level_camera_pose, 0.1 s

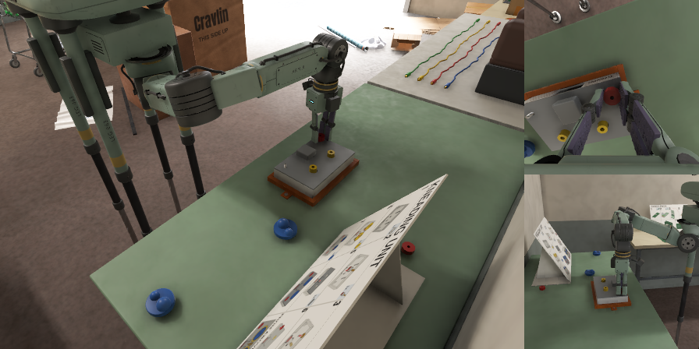R 151 553 799, 0 100 0, 86 0 51, 25. Base. Camera 622, -2 66 75, 100 3 0
R538638450500600500586500551025 B500500500

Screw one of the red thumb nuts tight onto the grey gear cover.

R538638450500600500600500507015
